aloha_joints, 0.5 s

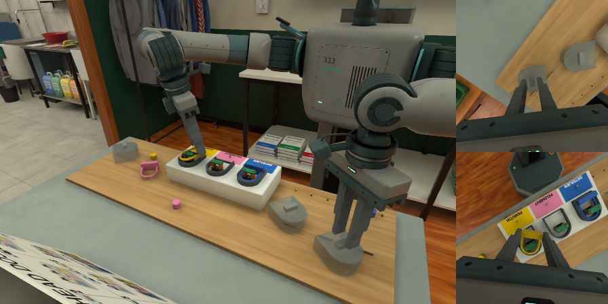R joints 101 57 -93 115 -70 93 -89, 489 -284 964, -18 11 -98, 52 85 0, 51. L joints 97 36 -92 111 -84 90 40, 558 146 935, 0 0 -100, -57 -82 0, 26. Torso joints 634. Camera 971 186 1327, -69 -52 -50, -59 81 -3
[1.694, 0.625, -1.609, 1.934, -1.469, 1.565, 0.706, 0.20, 1.759, 0.996, -1.621, 2.015, -1.225, 1.617, -1.562, 0.40, 0.634]

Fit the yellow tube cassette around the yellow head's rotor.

[1.694, 0.625, -1.609, 1.934, -1.469, 1.565, 0.706, 0.20, 1.720, 1.010, -1.577, 2.011, -1.236, 1.667, -1.962, 0.32, 0.635]
